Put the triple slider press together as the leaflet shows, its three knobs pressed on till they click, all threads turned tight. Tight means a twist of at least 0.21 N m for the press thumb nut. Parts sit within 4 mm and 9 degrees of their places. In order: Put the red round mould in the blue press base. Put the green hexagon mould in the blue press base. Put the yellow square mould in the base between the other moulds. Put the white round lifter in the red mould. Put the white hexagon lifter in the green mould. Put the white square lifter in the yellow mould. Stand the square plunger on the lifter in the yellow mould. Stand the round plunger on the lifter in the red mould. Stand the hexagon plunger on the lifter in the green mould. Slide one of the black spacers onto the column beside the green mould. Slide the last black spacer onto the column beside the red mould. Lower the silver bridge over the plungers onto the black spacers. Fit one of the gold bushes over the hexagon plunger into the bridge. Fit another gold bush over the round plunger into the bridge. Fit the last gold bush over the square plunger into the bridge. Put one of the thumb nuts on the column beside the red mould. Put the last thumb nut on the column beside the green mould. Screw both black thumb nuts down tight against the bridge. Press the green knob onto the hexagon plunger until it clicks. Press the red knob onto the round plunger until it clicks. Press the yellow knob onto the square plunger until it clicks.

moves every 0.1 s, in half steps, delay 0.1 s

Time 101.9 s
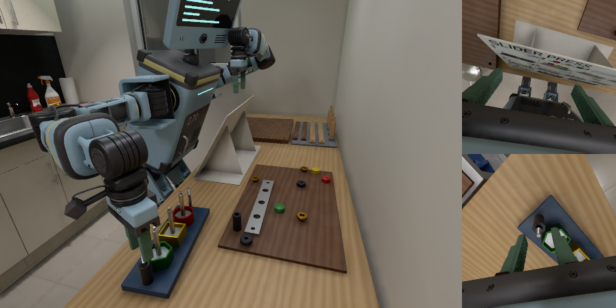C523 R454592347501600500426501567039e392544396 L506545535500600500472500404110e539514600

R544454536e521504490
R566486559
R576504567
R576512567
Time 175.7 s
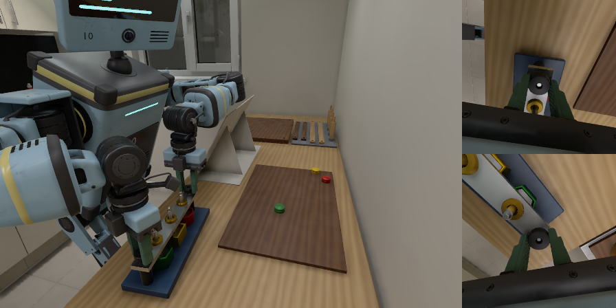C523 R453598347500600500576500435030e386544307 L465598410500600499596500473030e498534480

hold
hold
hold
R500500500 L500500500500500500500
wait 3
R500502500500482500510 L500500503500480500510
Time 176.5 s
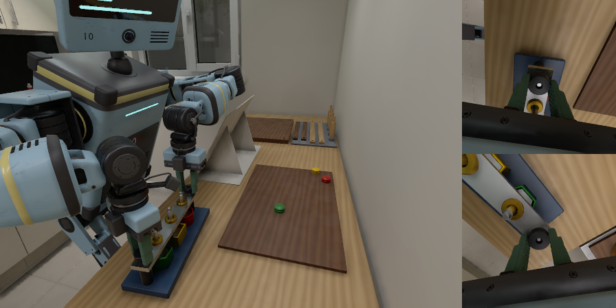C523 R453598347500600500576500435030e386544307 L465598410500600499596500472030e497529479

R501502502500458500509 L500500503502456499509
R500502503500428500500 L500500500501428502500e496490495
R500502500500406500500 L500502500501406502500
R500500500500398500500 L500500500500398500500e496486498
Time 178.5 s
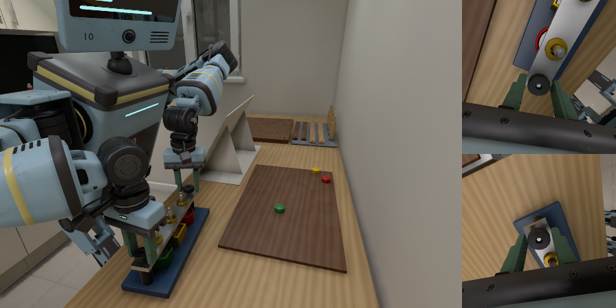C523 R453598347499600500405499531039e387544307 L465598410500600500401500489039e488510476

R500500500502394499500 L500498500500394500500
R500502500500396500500 L501500502500396500500e477472491
R500500500500398500500 L500500500500398500500e486484493
R500498500500398500500 L499500498500400500500e499498498
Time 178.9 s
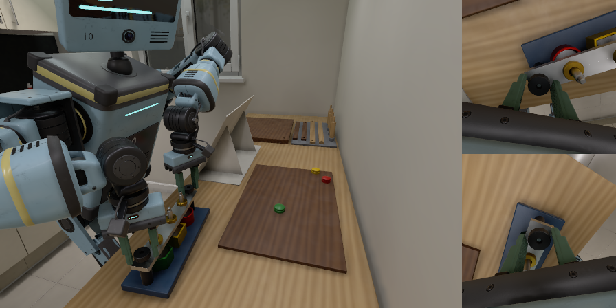C523 R453598347500600500412500453039e387544307 L465598410500600500439500421039e483503474

R500500500500400500500 L500500500500402500500e500500500
R500502500500400500500 L501502502500400500500e503502503
R500500500500400500500 L500500500500400500500
R500498500500400500500 L500500500500400500500e501500502
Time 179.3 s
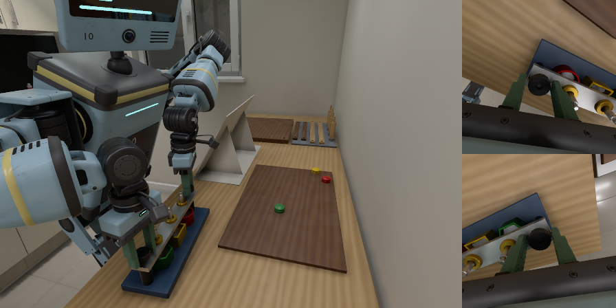C523 R453598348500600500469500405039e387544307 L465598410500600500511500401039e483503474

R500500500500400500500 L500500500500400500500
R500502500500426500500 L501500502500426500500e500500500
R500500500500468500500 L500500500500468500500
hold
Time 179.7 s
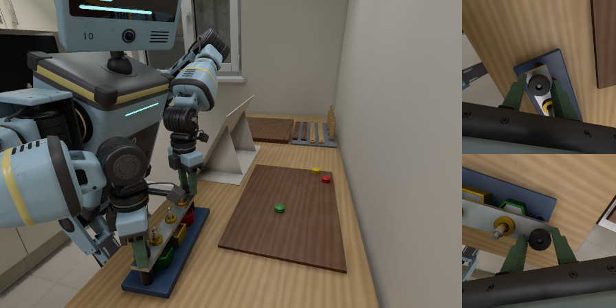C523 R453598348500600501537500407039e386544307 L465598410500600500571500430039e482502473

R500500500500500500500
R500500500500500500483 L500500500500500500483
R500500500500516500500 L500500500500516500500
R498500501501544502500 L500500500500544500500
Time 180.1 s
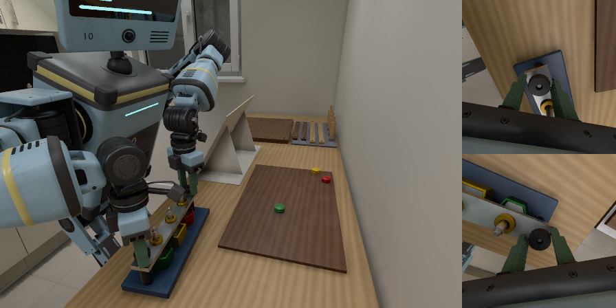C523 R453598347500600500540500408031e386544307 L465598410500600500574500432038e483502473

R498500501500572500500 L500500500500572500500
R498500501500590500492 L500500500500590500500e519522510
R498500501501600502500 L500500500500600500491
R500500503500604500500e502492499 L500500500500602500500
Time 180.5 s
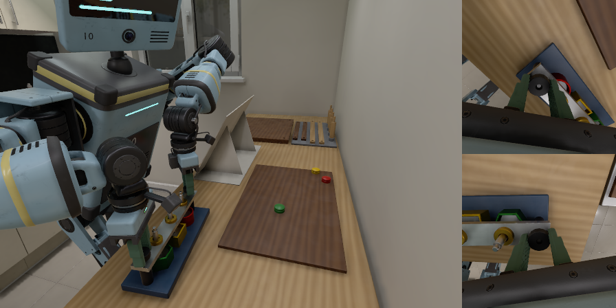C523 R453598347500600500491500400030e386545307 L465598410500600500532500405030e486507475

R500500503500606500500 L498500501500604500500e519528510
R500500503500606500500 L498500501500604500500
R500500503500606500500 L498500501500604500500e515524508
R500500503500604500500 L498500501500604500500
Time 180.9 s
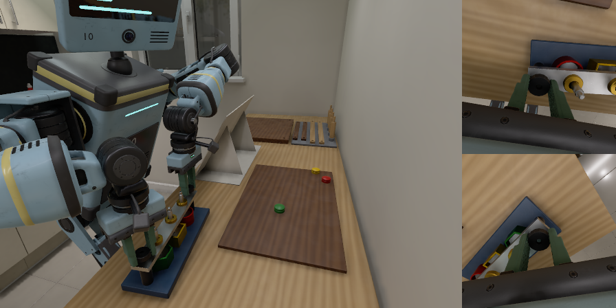C523 R453598347500600500423500436030e387544307 L465598410500600500456500410030e491513477

R500500503500604500500 L498500501500604500500e511524504
R500500503500606500500 L498500501500604500500
R500500503500606500500 L498500501500604500500e508518503
R500500503500604500500 L498500501500604500500
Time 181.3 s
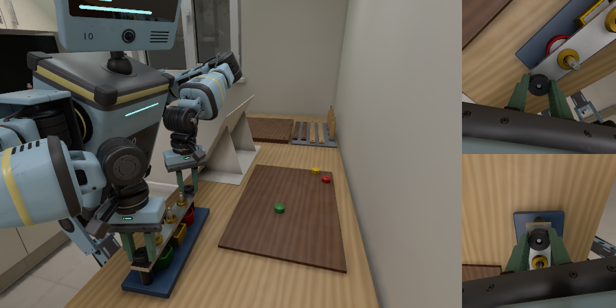C523 R453598347500600500401500511030e387544307 L465598410500600500405500468030e493519478

R500500503500604500500 L498500501500602500500
R500500503500604500500 L498500501500602500500e506518500
R500500503500604500500 L498500501500604500500
R501500502500606500500e503496500 L498500501500604500500e504514502
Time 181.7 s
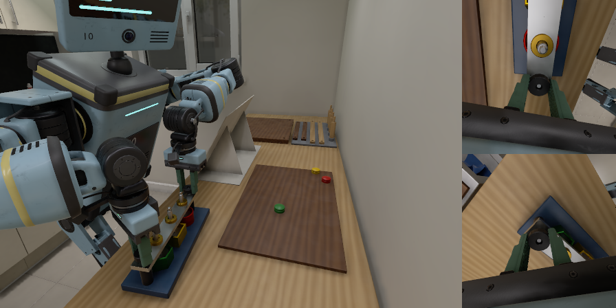C523 R453598347500600500438499578030e386544307 L465598410500600500410500543030e495523479

R501500502500606500500 L498500501500604500500
R501500502500604500500 L498500501500602500500
R501500502500604500500 L498500501500604500500e504514502
R501500502500604500500 L498500501500604500500
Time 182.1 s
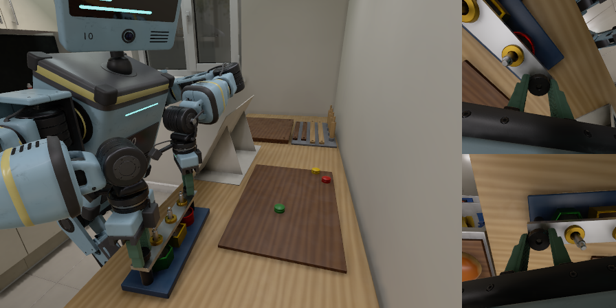C523 R453598347500600501513499599030e386544307 L465598410500600500468500595030e496527479

R501500502500606500500 L498500501500604500500e504510505
R501500502500604500500 L498500501500602500500
R501500502500604500500 L498500501500604500500
R501500502498604501500 L500500500500602500500e502510499
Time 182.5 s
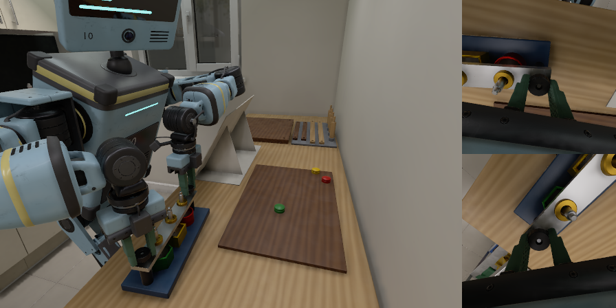C523 R453598347500600501580500560030e386544307 L465598410500600500544500590030e497530480

R501500502500604500500e503496500 L500500500500576500500
R501500502500606500500 L497500500500536500500
R500500500500604500500
R500500500500604500500
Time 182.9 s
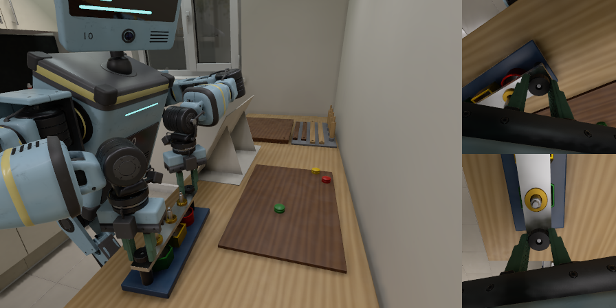C523 R453598347500600501599500485030e386544307 L465598410500600500584500554030e497531480

R500500500500578500500
R500500500500534500500
hold
hold
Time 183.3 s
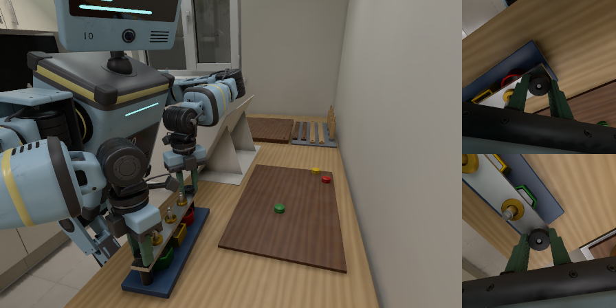C523 R453598347500600501577500436030e386545307 L465598410500600500584500553030e497531480

R498500501500480500510 L500500500500480500510
R498500501500458500509 L500500500500456500509
R500500500500430500500 L500500500500428500500
R502500499500406500500 L500500500500406500500e498486501
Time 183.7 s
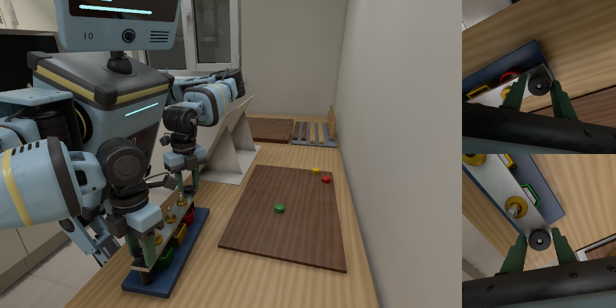C523 R453598348500600501586500448040e386545307 L465598410500600500575500566039e497531480

R500502500500396500500e503492500 L500502500500396500500
R500500500500394500500 L500500500500396500500
R500498500500394500500 L500500500500396500500e496484498
R498500501500394500500 L500500500500396500500
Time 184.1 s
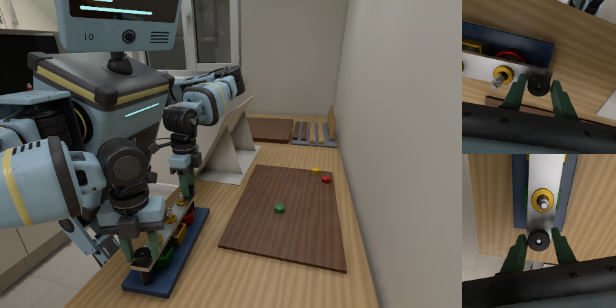C523 R453598347500600501598500521039e387544307 L465598410500600500510500600039e497529479

R500500500500394500500 L500500500500396500500
R500500500500394500500 L500500500500396500500e495484497
R500500500500394500500 L500500500500394500500
R500500500500394500500 L500500500500394500500e494478500
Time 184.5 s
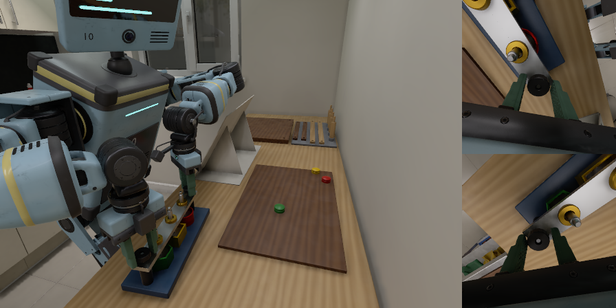C523 R453598348500600501552500585039e387544307 L465598410500600500436500577039e495525479

R500502500500394500500 L500500500500396503500
R500500500500394500500 L500498500500396500500
R500498500500394500500 L500498500500396500500e490478495
R500500500500394500500 L500500500500394500500
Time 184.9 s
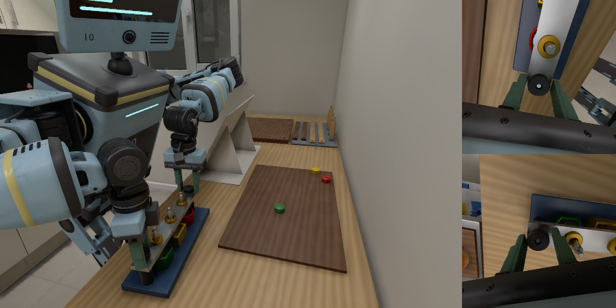C523 R453599348500600500475500597039e387545307 L465598410500600500400500508039e494521478

R500502500500394500500 L500500500500396500500e489478493
R500502500500394500500 L500502500501396502500
R500498500500394500500 L500500500500394500500e489476496
R500500500501394502500 L500500500500394500500
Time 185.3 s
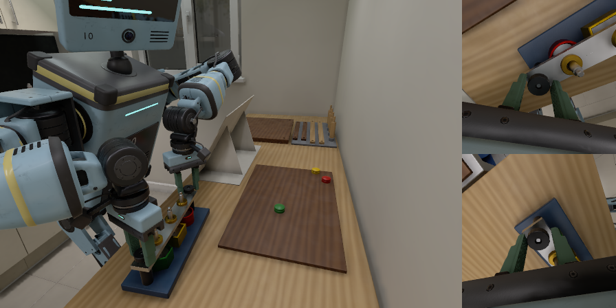C523 R453599348500600500413500548039e387545307 L465598410500600500425500434039e492517477

R500500500500394500500e500494500 L500498500500396500500e485472495
R500500500500394500500 L500500500500396500500
R500498500500394500500 L500500500500396500500e481468493
R500500500501394502500 L500500500500396500500
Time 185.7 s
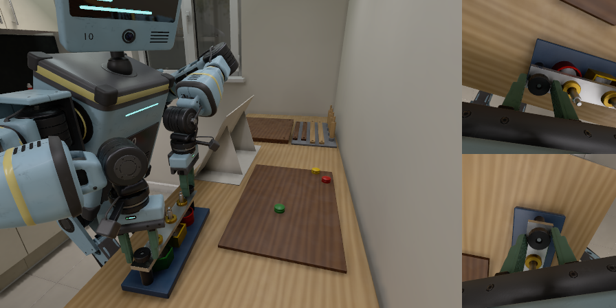C523 R453598348500600500405500470039e387544307 L465598410500600500495500400039e489511476

R500500500501394502500 L500498500500396500500
R500502500500394500500 L500500500500402500500e478470493
R500500500500394500500 L501500502500440500500
R500500500500394500500 L500500500500480500500
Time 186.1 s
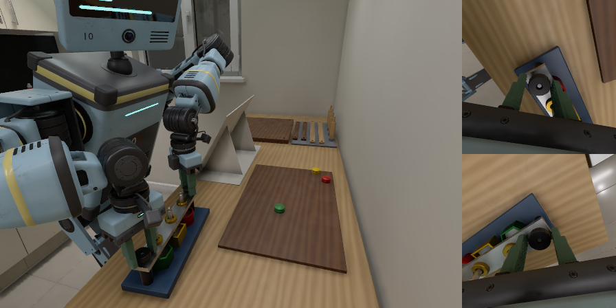C523 R453599348500600500456500410039e387544307 L465598410500600500567500425039e484504474

R502500499500394500500
R500500500500402500500
R500500500500438500500 L500500500
R500500500
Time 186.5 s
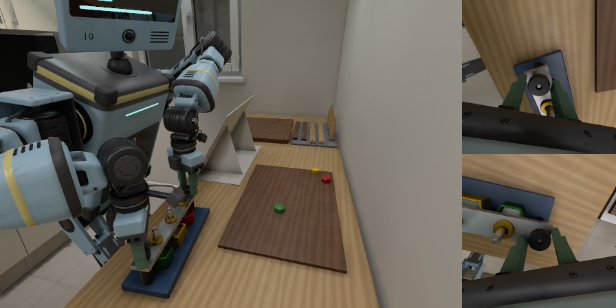C523 R453599348500600500532500405039e387545307 L465598410500600500573500432039e484504474

hold
R500500500500500500500
hold
R500500500500504500483e500494500 L500500500500504500483
R500500500500528500500e500494500 L500500500500526500500
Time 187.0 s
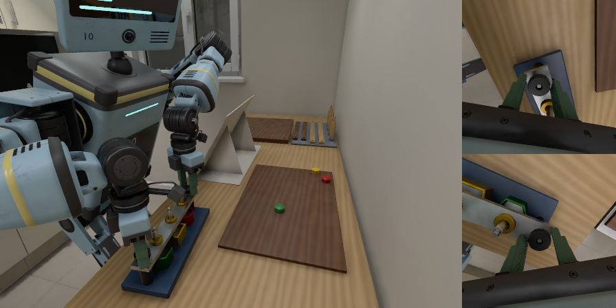C523 R453599348500600500541500409039e387545307 L465598410500600500573500431039e484504474

R500500500500554500500 L500500500500554500500
R500500503500578500500 L500500500500582500500
R500500503500596500500 L500500500500600500500e522530510
R500500503500602500492 L500500500498606501500
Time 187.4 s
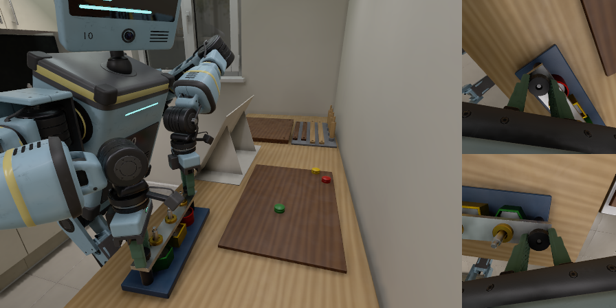C523 R453599347500600500504500400030e387544307 L465598410500600500541500409030e487507475

R500500503500606500500 L500500500500610500500e519528510
R500500503500604500500 L500500500500610500500
R500500503500604500500e500494500 L498500501498608501500e513524510
R500500503500604500500 L498500501498608501500
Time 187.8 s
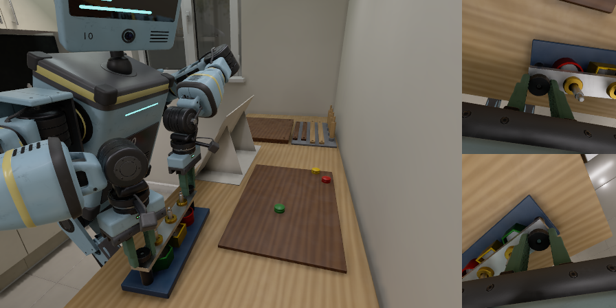C523 R453599347500600501431500427030e387545307 L465598410500600500461500408030e491514477

R500500503500604500500 L498500501500610500500
R500500503500604500500 L498500501500610500500e511522504
R500500503500604500500 L498500501498608501500
R500500503500606500500 L498500501500610500500e508520503
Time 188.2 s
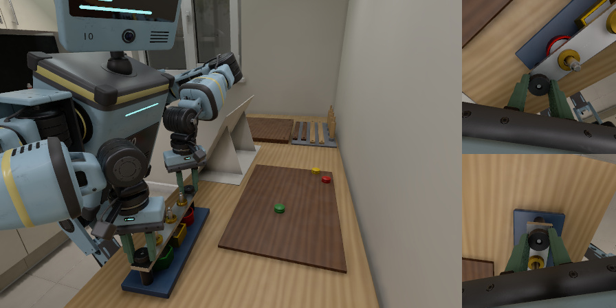C523 R453599347500600501400500498030e386544307 L465598410500600500406500466030e493519478

R500500503500606500500 L498500501500610500500
R500500503500604500500 L498500501500608500500e506520500
R500500503498604501500 L498500501500610500500
R501500502498604501500 L498500501500610500500e505516503
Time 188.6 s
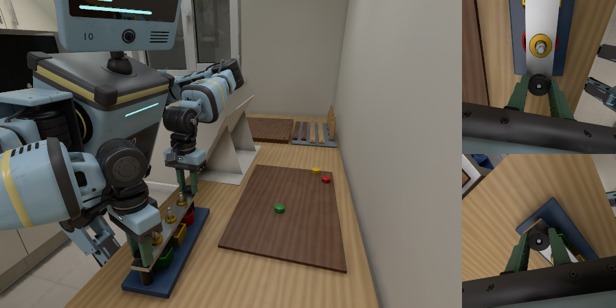C523 R453599347500600501429499570030e386545307 L465598410500600500412500547030e495524479

R501500502500604500500 L498500501500610500500
R501500502500604500500 L498500501500610500500e504514502
R501500502500606500500e503494500 L498500501500610500500
R501500502500604500500 L498500501500608500500
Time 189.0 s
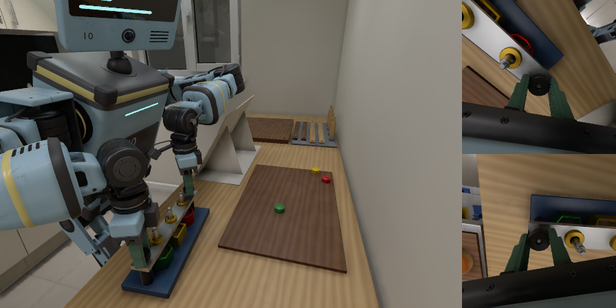C523 R453599347500600501500499600030e386545307 L465598410500600500476500597030e496527479

R501500502500604500500 L498502501500608500500e502512499
R501500502500604500500 L498502501500610500500
R501500502500604500500 L498502501500602500500
R501500502500606500500 L498500501500564500500
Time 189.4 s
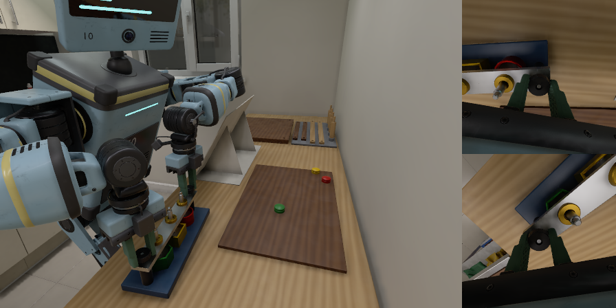C523 R453599347500600501571500570030e386544307 L465598410500600500555500583030e497530480

R501500502498606501500
R501500502498604501500 L497500500500504500500
R501500502498606501500e504494499
R501500502500606500500
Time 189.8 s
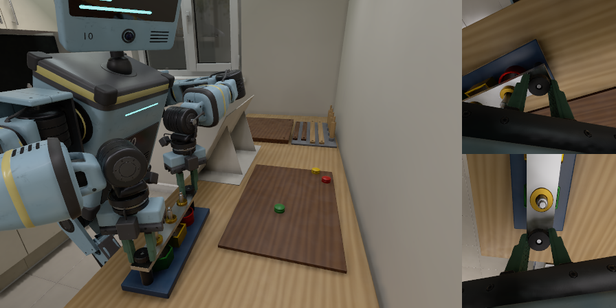C523 R453599347500600501600500498030e386545307 L465598410500600500577500564030e497532480

R501500502500598500500
R500500500500560500500
R500500503500520500500
hold
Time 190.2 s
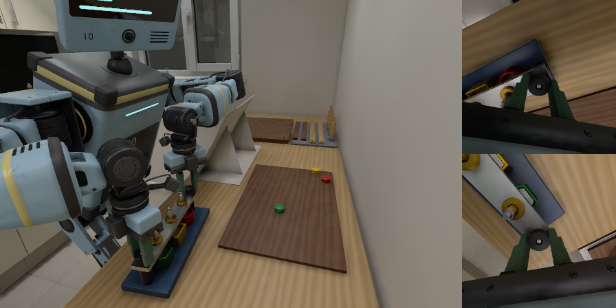C523 R453599347500600501578500437030e386544307 L465598410500600500577500564030e497532480

hold
R500500500500500500500
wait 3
R498500501500480500510 L498500501500480500510
R498500501500456500509 L498500501500456500508
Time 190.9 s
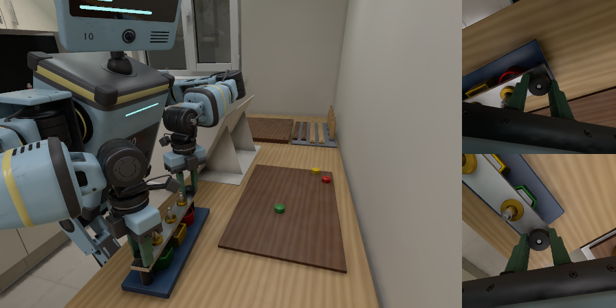C523 R453599347500600501577500436030e386544307 L465598410500600500577500564030e497532480

R500500500500428500500 L500500500500430500500
R502500499500406500500 L500502500500408500500e496488495
R500500500500398500500 L502502499500400500500
R500500500500394500500 L500500500500398500500
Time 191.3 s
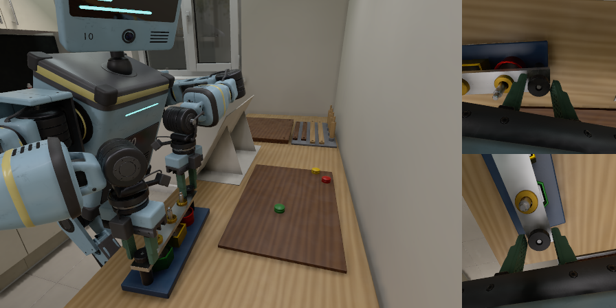C523 R453599347500600501598500481040e386545307 L465599410500600500537500593038e497531480

R500500500500392500500 L500498500501398502500e497486500
R500500500500394500500 L500500500501398502500
R500500500500394500500 L500500500500398500500
R500500500500394500500 L500500500500398500500e496484498
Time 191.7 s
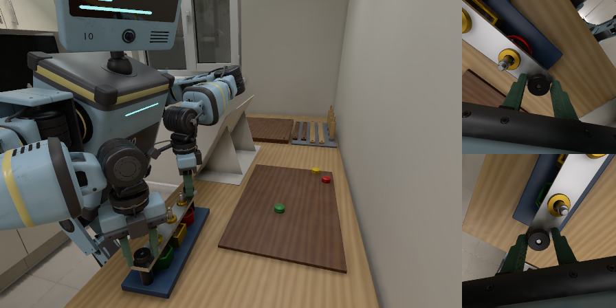C523 R453599347500600501581500558039e387545307 L465598410500600500461500592038e496528479

R500500500500394500500e499492498 L500500500500398500500
R500500500500394500500 L500500500500398500500
R500500500500394500500 L500500500500398500500e495484497
R500500500500394500500 L500500500500398500500
